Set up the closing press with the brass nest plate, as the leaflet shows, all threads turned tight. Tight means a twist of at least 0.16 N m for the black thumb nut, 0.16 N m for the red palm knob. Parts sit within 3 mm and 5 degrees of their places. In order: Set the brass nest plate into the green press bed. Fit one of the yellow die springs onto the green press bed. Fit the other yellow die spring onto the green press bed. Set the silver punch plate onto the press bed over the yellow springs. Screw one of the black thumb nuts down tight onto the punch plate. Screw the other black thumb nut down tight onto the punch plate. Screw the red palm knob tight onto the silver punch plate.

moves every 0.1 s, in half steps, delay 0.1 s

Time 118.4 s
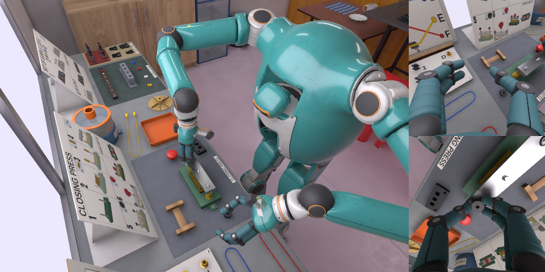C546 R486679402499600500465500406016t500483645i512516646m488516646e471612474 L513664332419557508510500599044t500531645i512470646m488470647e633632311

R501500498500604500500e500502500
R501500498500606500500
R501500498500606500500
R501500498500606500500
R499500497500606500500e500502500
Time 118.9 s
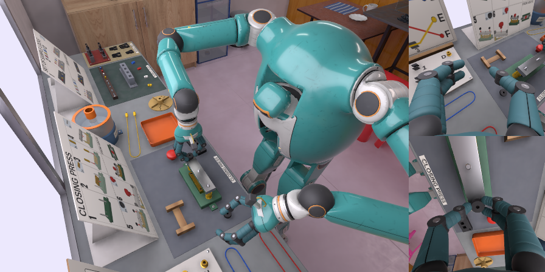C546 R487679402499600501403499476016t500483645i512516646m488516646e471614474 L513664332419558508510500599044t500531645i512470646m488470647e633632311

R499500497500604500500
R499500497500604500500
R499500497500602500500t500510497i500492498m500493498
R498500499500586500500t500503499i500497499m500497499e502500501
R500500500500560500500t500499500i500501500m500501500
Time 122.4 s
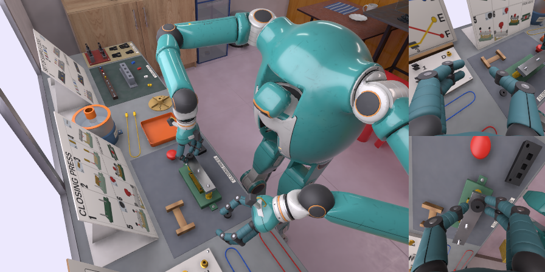C546 R486680401500600500550500587028t500477645i512522647m488522647e471610474 L513664332419558508510500599044t500531645i512470646m488470647e633632311

R500498500500416500500t500505500i500495500m500495500
R502500501500440500500t500505500i500495500m500495500e501492498
R501500498500468500500t500505500i500495500m500495500
R500500500500488500500t500500499i500495500m500495500
Rt500503499i500497499m500498499
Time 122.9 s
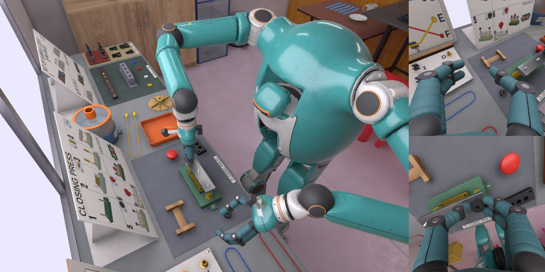C546 R486679401500600500487500599020t500481646i512518647m488518647e471609473 L513664332419557508510500599044t500531645i512470646m488470647e633632311

Rt500508497i500494497m500494497
R500500500500504500500t500514495i500491496m500491496
R500498500500524500500t500515494i500490496
R500498500500548500500m500490497
R500498500500574500500
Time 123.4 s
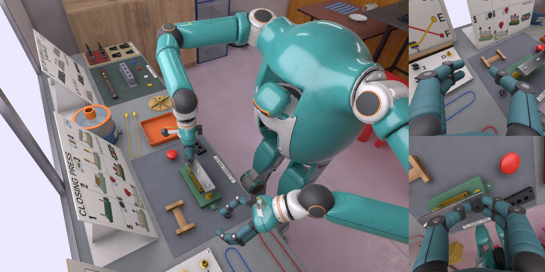C546 R486680401500600500492500600017t500482645i512516646m488516646e471609474 L513664332419558508510500599044t500531645i512470646m488470647e633632311

R500498500500594500500t500513495
R500498500500604500500e500498500
R500498500502606501500
R500498500502606501500
R500498500500606500500
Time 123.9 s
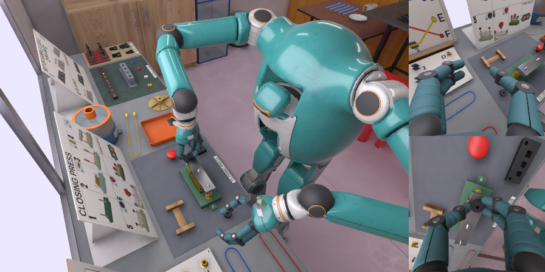C546 R486680401500600500569500572016t500483645i512516646m488516646e471610474 L513664332419558508510500599044t500531645i512470646m488470647e633632311

R500498500500606500500e499498502
R500498500500606500500
R500498500502606501500
R502498501502606501500
R502498501500606500500
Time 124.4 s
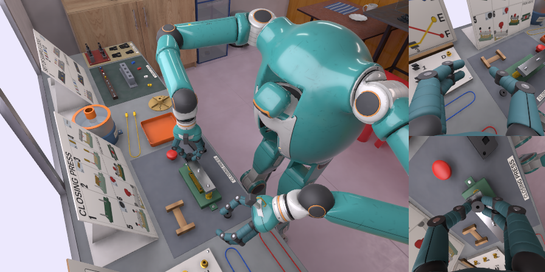C546 R486680401499600500599501483016t500483645i512516646m488516646e471610474 L513664332419558508510500599044t500531645i512470646m488470647e633632311

R500498500500606500500e500498500
R500498500500606500500
R503498499502606501500
R503498499502606501500
R501498498500606500500e500498500
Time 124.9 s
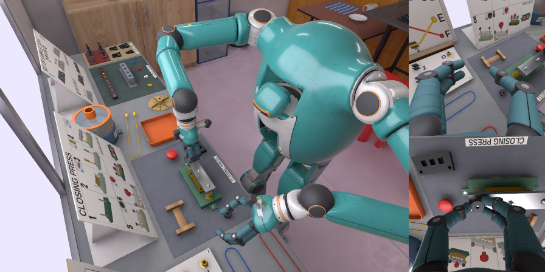C546 R486680402500600500541501409016t500482645i512516646m488516646e471611474 L513664332419558508510500599044t500531645i512470646m488470647e633632311

R501498498500606500500
R501498498500606500500
R501498498500606500500
R501498498500606500500
R501498498502606501500e501498498
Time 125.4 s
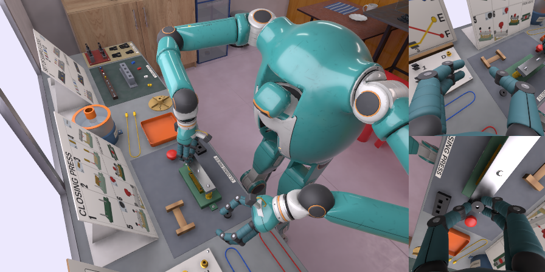C546 R486680402500600500447500415016t500482645i512516646m488516646e471612474 L513664332419558508510500599044t500531645i512470646m488470647e633632311

R501498498502606501500
R501498498500606500500
R501498498500606500500
R501498498500606500500e498500499
R501498498500606500500
